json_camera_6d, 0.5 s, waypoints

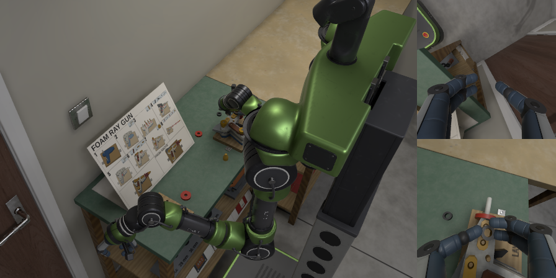R 123 -119 1761, 32 20 93, 93 9 -34, 12, tips 0 -15 128, 12 12 129, -12 16 131. L -284 342 1236, -28 63 72, -89 11 -45, 30, tips 0 24 146, 12 -24 146, -12 -23 146. Base. Camera 1281, 3 -68 -73
{"right": {"position": [0.123, -0.119, 1.761], "rotation": [0.156, -0.974, 0.162, 0.935, 0.092, -0.343], "gripper": 0.012, "thumb": [0.000, -0.015, 0.128], "index": [0.012, 0.012, 0.129], "middle": [-0.012, 0.016, 0.131]}, "left": {"position": [-0.284, 0.342, 1.236], "rotation": [0.366, 0.766, -0.528, -0.886, 0.113, -0.449], "gripper": 0.030, "thumb": [0.000, 0.024, 0.146], "index": [0.012, -0.024, 0.146], "middle": [-0.012, -0.023, 0.146]}, "base": [0.000, 0.000, 0.000]}

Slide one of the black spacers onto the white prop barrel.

{"right": {"position": [0.155, -0.157, 1.793], "rotation": [0.254, -0.602, 0.757, 0.967, 0.188, -0.174], "gripper": 0.000, "thumb": [0.000, -0.011, 0.127], "index": [0.012, 0.012, 0.129], "middle": [-0.012, 0.010, 0.128]}, "left": {"position": [-0.284, 0.342, 1.236], "rotation": [0.366, 0.766, -0.528, -0.886, 0.113, -0.449], "gripper": 0.030, "thumb": [0.000, 0.024, 0.146], "index": [0.012, -0.024, 0.147], "middle": [-0.012, -0.023, 0.146]}, "base": [0.000, 0.000, 0.000]}
